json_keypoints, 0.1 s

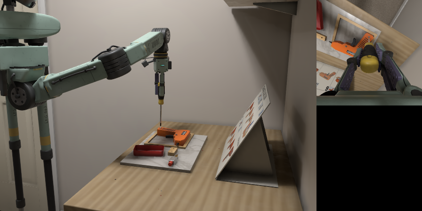R 498 483 216, 0 0 -100, -70 71 0, 31. Camera 1294 -687 449, -56 80 -21, 82 57 0
{"arm": {"points": [497.2, 483.3, 336.0, 515.4, 465.5, 216.1, 479.8, 501.4, 216.0]}}

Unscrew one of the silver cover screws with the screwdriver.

{"arm": {"points": [498.0, 483.9, 336.0, 501.0, 473.8, 216.0, 495.9, 493.9, 216.0]}}
